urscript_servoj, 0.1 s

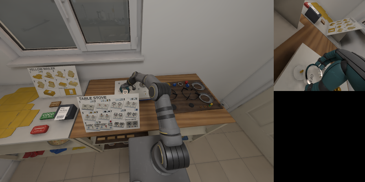R joints 0 58 18 64 27 48 -85, 585 208 106, 1 2 -100, 22 97 2, 45, tips 13 6 104, 20 64 105, 6 63 106. Torso joints 584. Base. Head -6 49. Camera 18 151 753, 66 -7 -75, -10 -100 0
servoj([-0.0057, 1.0127, 0.3206, 1.1164, 0.4749, 0.8319, -1.4916])
rq_move(113)
set_thumb([0.013, 0.006, 0.104])
set_index([0.020, 0.064, 0.105])
set_middle([0.006, 0.063, 0.106])
set_torso([0.584])
set_base([0.000, 0.000, 0.0000])
set_head([-0.0991, 0.8509])

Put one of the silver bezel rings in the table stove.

servoj([-0.0228, 1.0072, 0.3095, 1.1293, 0.4656, 0.8256, -1.4723])
rq_move(160)
set_thumb([0.014, 0.018, 0.104])
set_index([0.020, 0.058, 0.105])
set_middle([0.006, 0.057, 0.104])
set_base([0.000, 0.000, -0.0001])
